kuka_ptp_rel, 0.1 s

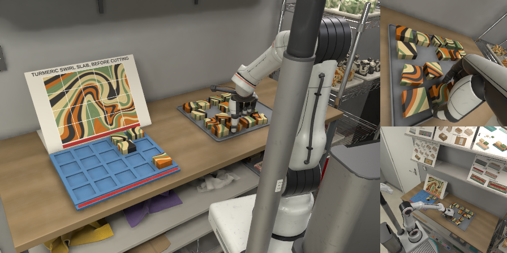R joints 4 -3 133 -50 24 55, 545 -68 32, 0 0 -100, 88 -47 0, 43, tips 21 21 177, 22 111 178, 9 62 102, -14 57 91, -30 56 82. Torso joints 461. Base. Camera -507 507 724, 80 -29 -52, -32 -95 4

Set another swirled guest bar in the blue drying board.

PTP_REL {A1 0.02, A2 -0.83, A3 -0.48, A4 1.89, A5 1.11, A6 -2.64}
GRIP(28.6)
SET_middle({middle_x 0.0, middle_y 0.0, middle_z -2.2})
SET_ring({ring_x 0.0, ring_y 0.0, ring_z -2.1})
SET_little({little_x -0.5, little_y 0.9, little_z -1.8})
